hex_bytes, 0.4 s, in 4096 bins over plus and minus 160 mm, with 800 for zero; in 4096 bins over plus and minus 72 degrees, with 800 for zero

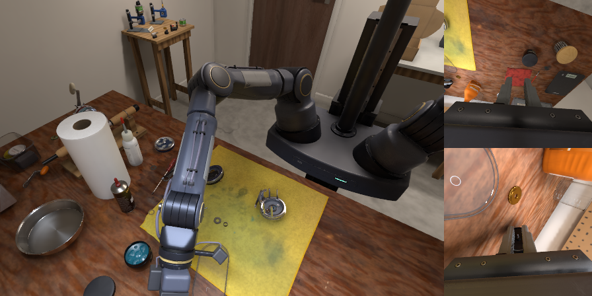R -108 566 100, -14 64 -76, 28 -71 -65, 13. L 426 300 220, -15 94 -31, 91 1 -42, 22. Base. Camera 594, 0 69 73, 100 0 0

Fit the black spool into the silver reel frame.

800800800800800800FED800800800800800800CD5800800800
